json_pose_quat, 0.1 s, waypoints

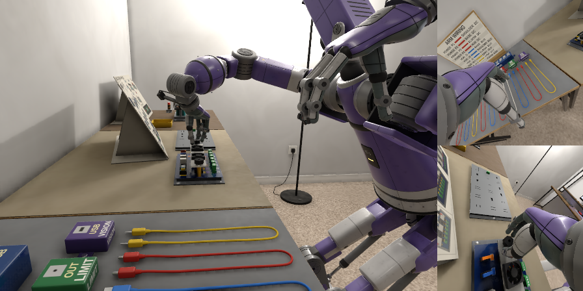R 536 -245 71, 0 0 -100, -57 -82 0, 34, tips 15 22 124, 24 71 125, 6 71 126, -10 41 62. L 348 367 259, 0 0 -100, -100 0 0, 96, tips 15 12 123, 21 -106 124, 4 -106 125, -13 -107 122. Base. Camera 569 740 317, -11 -96 -26, -99 11 1
{"right": {"position": [0.536, -0.245, 0.071], "rotation": [0.002, 0.955, -0.298, 0.000], "gripper": 0.034, "thumb": [0.015, 0.022, 0.124], "index": [0.024, 0.071, 0.125], "middle": [0.006, 0.071, 0.126], "ring": [-0.010, 0.041, 0.062]}, "left": {"position": [0.348, 0.367, 0.259], "rotation": [0.000, 0.706, -0.708, -0.001], "gripper": 0.096, "thumb": [0.015, 0.012, 0.123], "index": [0.021, -0.106, 0.124], "middle": [0.004, -0.106, 0.125], "ring": [-0.013, -0.107, 0.122]}, "base": [0.000, 0.000, 0.000]}

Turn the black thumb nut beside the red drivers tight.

{"right": {"rotation": [0.002, 0.997, -0.075, 0.001], "index": [0.024, 0.070, 0.125], "ring": [-0.010, 0.041, 0.065]}, "left": {"rotation": [-0.001, 0.703, -0.711, 0.001]}, "base": [0.001, 0.000, 0.000]}
